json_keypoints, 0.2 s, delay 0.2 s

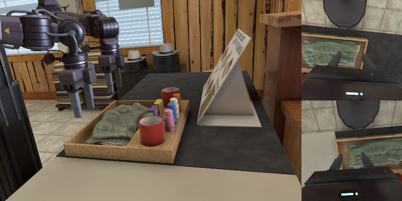R 332 -108 116, 0 0 -100, 0 100 0, 58. L 333 112 116, 0 0 -100, 0 100 0, 65. Base. Camera 694 -668 341, -27 91 -33, 96 25 -9
{"right": {"points": [332.9, -108.6, 236.2, 332.2, -147.4, 116.1, 332.4, -69.5, 116.2]}, "left": {"points": [333.2, 112.7, 235.9, 333.1, 155.1, 115.8, 333.0, 69.8, 116.0]}, "base": [0.0, 0.0, 0.000]}

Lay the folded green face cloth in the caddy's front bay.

{"right": {"points": [266.0, -111.1, 251.2, 265.2, -155.5, 131.2, 265.4, -66.6, 131.2]}, "left": {"points": [265.4, 116.1, 250.9, 265.3, 160.5, 130.8, 265.1, 71.1, 131.0]}}
